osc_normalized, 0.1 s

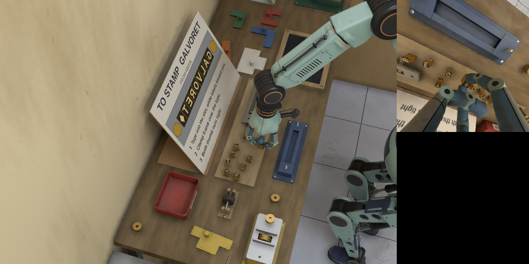R 388 279 66, -1 0 -100, -15 99 0, 22, tips 0 28 102, 12 7 146, -13 7 147. Base. Camera 90 1174 1422, 29 -50 -81, -88 -48 -2

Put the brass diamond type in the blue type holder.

[-0.146, -0.002, 0.005, -0.006, -0.002, 0.026, 0.90, 0.000, 0.000, 0.000, 0.000, 0.000, 0.000, 0.000, 0.000, 0.000, 0.000, 0.000, 0.000]
